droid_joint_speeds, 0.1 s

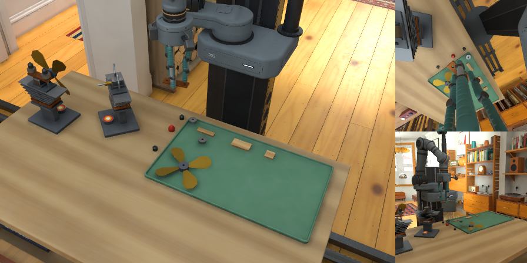R joints 77 -98 7 123 -14 59 86, 344 -56 190, -1 1 -100, -99 -14 1, 36. Torso joints 790. Base. Camera 1233 449 899, -67 -32 -67, -45 89 3

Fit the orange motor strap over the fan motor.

[0.13, 0.72, -0.01, -0.53, -0.21, 0.65, 0.36, 0.75, 0.000, 0.000, 0.000, 0.00]
